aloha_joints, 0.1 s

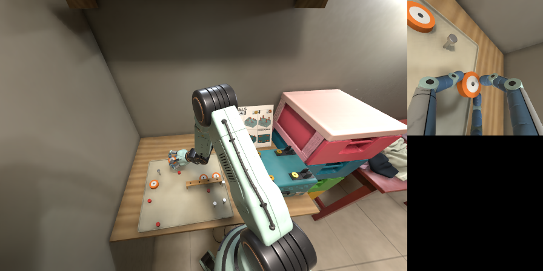R joints 12 43 120 132 49 -109, 554 11 79, 71 40 -57, 67 -63 39, 39, tips 0 -32 146, 15 9 142, -26 20 146. Torso joints 282. Base. Camera 38 161 757, 58 -44 -69, -60 -80 0
[0.214, 0.751, 2.093, 2.311, 0.858, -1.897, 0.27, 0.000, -0.032, 0.146, 0.015, 0.009, 0.142, -0.026, 0.020, 0.146, 0.282, 0.000, 0.000, 0.000]

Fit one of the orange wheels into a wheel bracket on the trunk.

[0.269, 0.590, 2.123, 2.050, 0.715, -1.692, 0.17, 0.000, -0.020, 0.142, 0.014, 0.009, 0.142, -0.016, 0.005, 0.142, 0.282, 0.000, 0.000, 0.000]
